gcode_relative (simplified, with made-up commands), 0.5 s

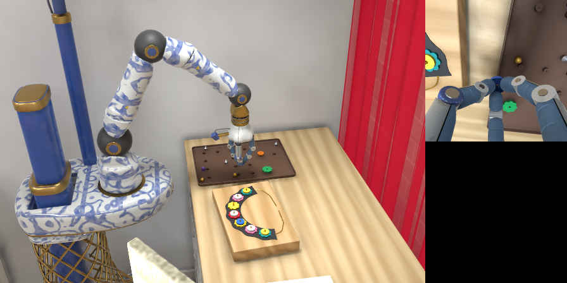R 475 23 947, 2 1 -100, 33 94 2, 9, tips 0 -10 147, 13 7 147, -11 6 148. Base. Camera 245 -1366 1871, 8 85 -52, 99 -12 -4

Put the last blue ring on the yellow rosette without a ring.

G91 G1 X-35.6 Y-113.0 Z5.1 A0.0 B0.0 C0.0 S0.0
